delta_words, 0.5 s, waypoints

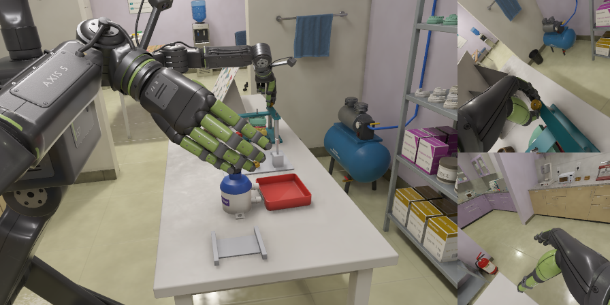R 8 169 444, 70 66 27, 36 0 -93, 96, tips 15 -12 123, 21 106 124, 4 106 125, -13 107 122, -28 104 102. L 138 374 1294, 0 100 1, -22 1 -97, 18, tips 11 -30 124, 25 -61 125, 10 -65 126, -9 -42 61, -21 -41 56. Base. Camera 497, -2 41 91, 100 6 0

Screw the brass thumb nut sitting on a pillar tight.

R right 0 tipaway 0t500500500i500500500r500500500 L left 1 open 7t496504500i506498500m501495499r500500499l500500500 B500500500
